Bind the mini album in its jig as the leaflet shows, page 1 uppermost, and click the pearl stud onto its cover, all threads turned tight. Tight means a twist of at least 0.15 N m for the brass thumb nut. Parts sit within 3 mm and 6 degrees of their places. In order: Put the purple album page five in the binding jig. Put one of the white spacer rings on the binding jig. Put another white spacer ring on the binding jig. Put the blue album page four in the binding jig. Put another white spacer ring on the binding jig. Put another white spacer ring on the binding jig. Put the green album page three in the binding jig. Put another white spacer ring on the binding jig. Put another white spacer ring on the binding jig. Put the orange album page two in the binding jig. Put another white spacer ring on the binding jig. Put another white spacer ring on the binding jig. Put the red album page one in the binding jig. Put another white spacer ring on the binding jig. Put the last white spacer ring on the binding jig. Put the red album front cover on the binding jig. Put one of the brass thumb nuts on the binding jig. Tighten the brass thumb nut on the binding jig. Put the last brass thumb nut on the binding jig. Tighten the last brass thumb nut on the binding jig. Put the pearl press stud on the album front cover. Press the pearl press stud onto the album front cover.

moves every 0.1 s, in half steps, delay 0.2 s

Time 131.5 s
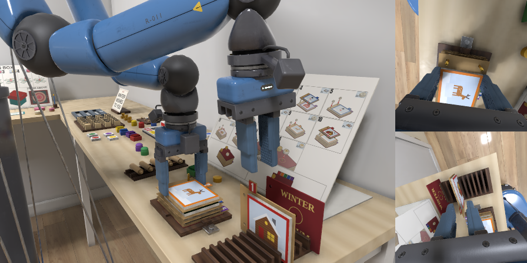C515 R521540350509599505409510461024e440496370 L490568390500600500586500551077e439499451

L502506501498500499500
L502506501
L500506500500500500510
hold
hold
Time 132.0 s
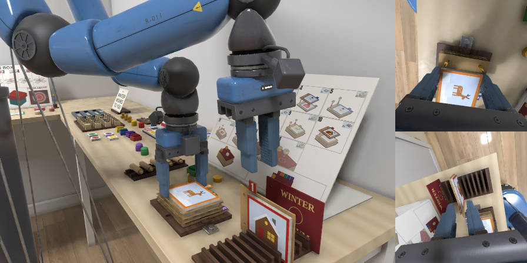C515 R521540350509599505409510461024e440496370 L490569391500600499586500551077e439499451

hold
hold
hold
L499498502
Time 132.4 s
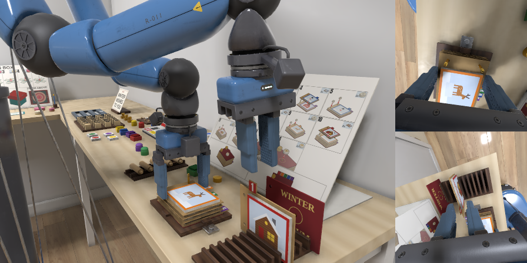C515 R521540350509599505409510461024e440496370 L490570390500600499586500551087e439498451

L499488502
L499474504
L496462513500504500500
L492456533500510500500
L488466571500512500500
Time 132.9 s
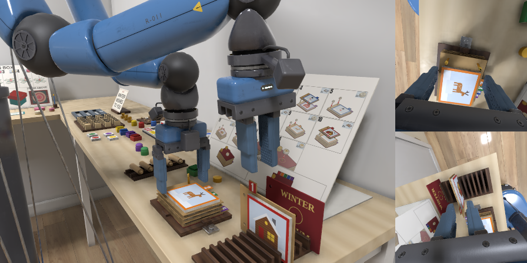C515 R521540350509599505409510461024e440496370 L490566391500600499586500551087e439499452

L481482607500512500500
L479492623500512500500
L478498625502510501500
L478502625502510501500
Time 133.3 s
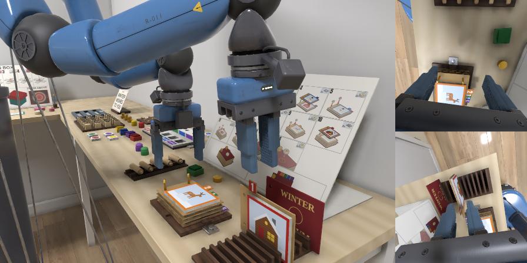C515 R521540350509599505409510461024e440496370 L487560409500600499590500543087e432508464

L479502623502510501460
L479502623502510501460
L478504625502510501460
L476504624502510501500
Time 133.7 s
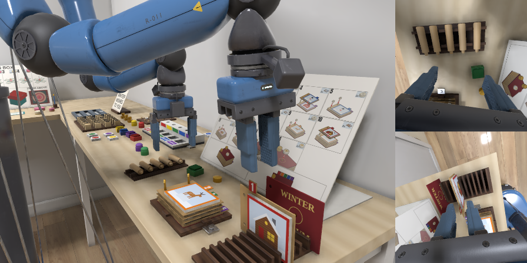C515 R521540350509599505409510461024e440496370 L482559436500600499593500536087e420515481

L478504625502510499460
L478504625502510499460
L479504623502510501465
L479504623502510501500
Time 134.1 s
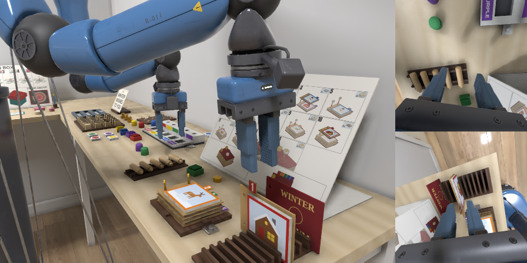C515 R521540350509599505409510461024e440496370 L477560463500600499596500529047e406518492

L479504623502512499500
L478504625502512499500
L478502625502512501500
L480502625502512501500
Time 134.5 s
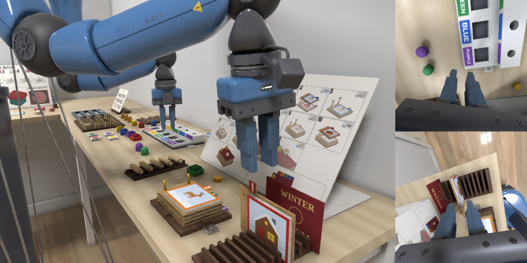C515 R521540350509599505409510461024e440496370 L473561490501600499598500520019e395518495

L480504625502512499500
L478504625502510499500
L478502625502510501500
L478502625502512501500
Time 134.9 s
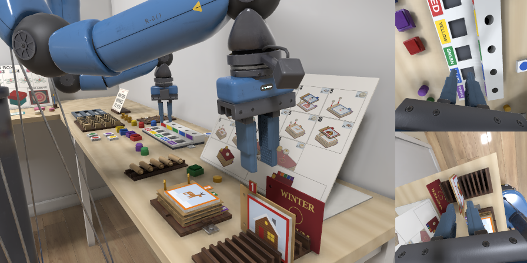C515 R521540350509599505409510461024e440496370 L468561518501600499599499512019e393518491

L478502627502512501500
L480502627504510501500
L480504627504510501500
L478504625502510501500
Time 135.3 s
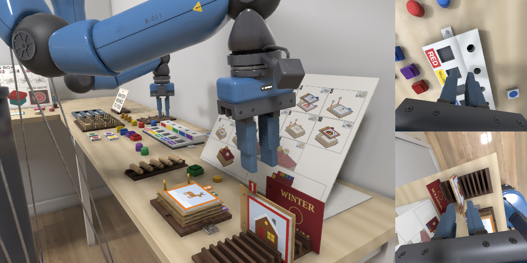C515 R521540350509599505409510461024e440496370 L463561545501600499600499503019e402518493

L478502625502508501500
L478504627502508501500
L478506627502510501500
L478508627502510501500
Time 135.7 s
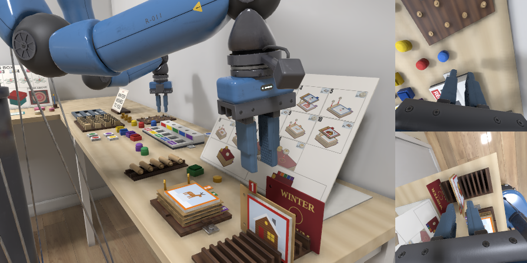C515 R521540350509599505409510461024e440496370 L459562572501600499600499496019e411517506

L476514624502512501500
L480522611502514501500
L483530593502514501500
L490528555502510501500
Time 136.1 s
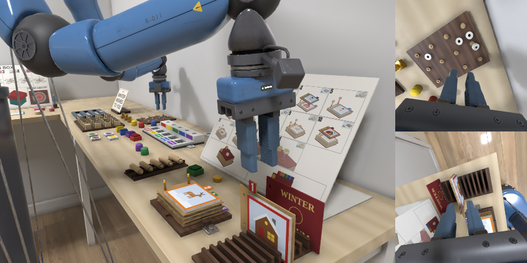C515 R521540350509599505409510461024e440496370 L454565599501600499599499488019e418511525

L496520522
L499510504502502501500
hold
L500500500
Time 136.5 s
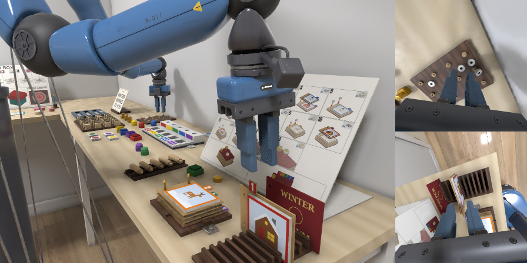C515 R521540350509599505409510461024e440496370 L452570609500600499598499482019e420506536

hold
L499502502
L498510501
L498518499
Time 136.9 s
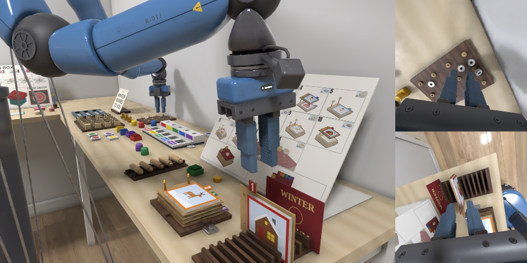C515 R521540350509599505409510461024e440496370 L452571609500600500598500481019e420506535

L500522500
L500520500
L500514500
L500510500
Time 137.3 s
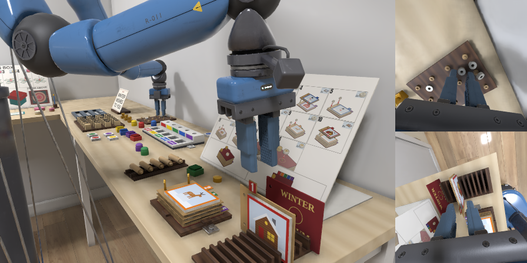C515 R521540350509599505409510461024e440496370 L452575609500600500598500481019e420506536

L500506500
L500502500500500500493
hold
hold
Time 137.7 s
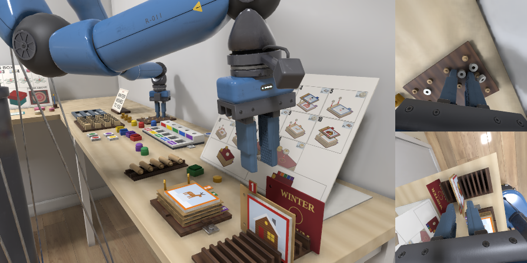C515 R521540350509599505409510461024e440496370 L452577609500600500598500481019e421506536

hold
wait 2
L500498500
L500486500
L499472498500498500500
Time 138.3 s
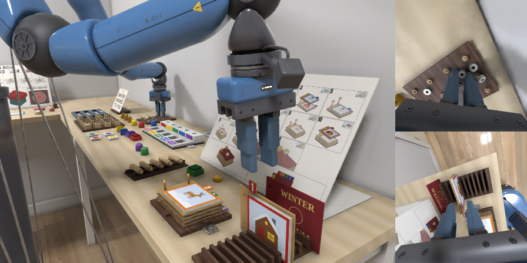C515 R521540350509599505409510461024e440496370 L452577609500600500598500481014e421506536

L502454480500494500500
L508440457500490500500
L516446423500488500500
L521462394500488500500
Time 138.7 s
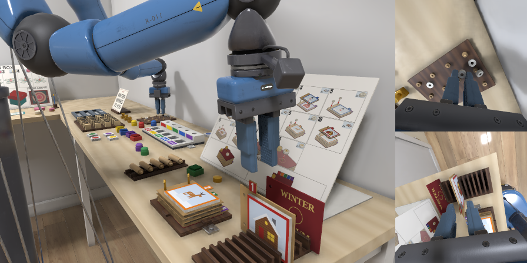C515 R521540350509599505409510461024e440496370 L452571607500600500599500483014e420507534

L523478378499488502500
L526486374498490501500
L526492374498490499500
L524498374498490499500
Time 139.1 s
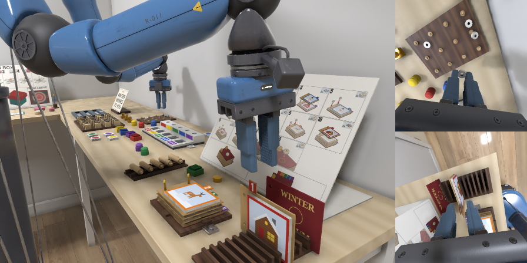C515 R521540350509599505409510461024e440496370 L456562586500600501600500493014e416514517

L524500374498490499500
L524500374498490499500
L526498374498490499500
L526498374498490499500
